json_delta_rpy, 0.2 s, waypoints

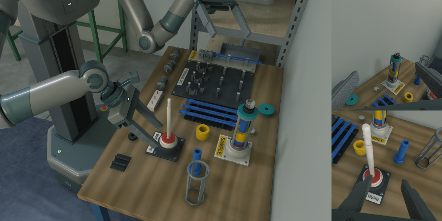R 628 -293 109, 57 23 -79, 38 -92 0, 66. L 703 51 303, 71 -61 -35, -57 -79 23, 128. Camera 939 -780 787, -35 61 -71, 87 50 1

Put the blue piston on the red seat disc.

{"right": {"position": {"x": 40.3, "y": -25.1, "z": 29.0}, "rotation": {"roll": 0.7, "pitch": -1.3, "yaw": 7.5}, "grip": 0.36}, "left": {"position": {"x": -0.2, "y": 0.0, "z": 0.1}}}
